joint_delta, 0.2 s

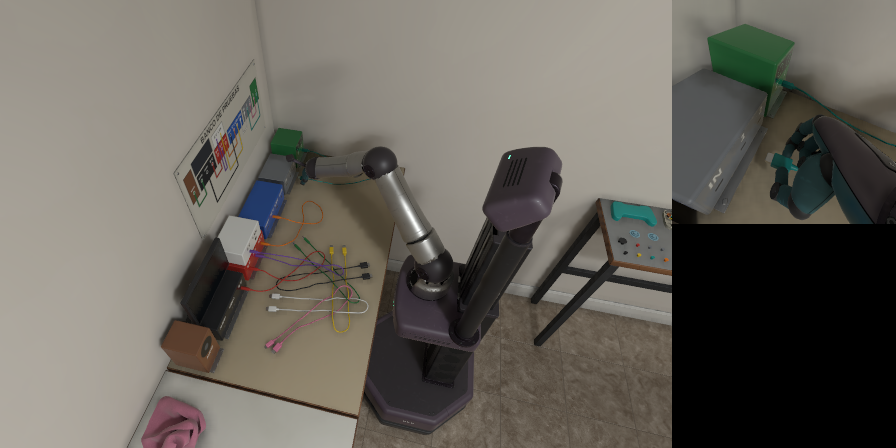R joints 34 46 1 80 -53 26 107, 601 -406 32, 37 1 -93, 0 -100 -1, 5, tips 18 32 106, 18 60 108, 6 45 62, -10 43 56, -22 42 51. Torso joints 587. Base. Camera 196 730 1220, 14 -61 -78, -97 -23 0

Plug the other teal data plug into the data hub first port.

R503517513477485510510495t501506497i501491495m500500500r500500500l500500500 B500500500
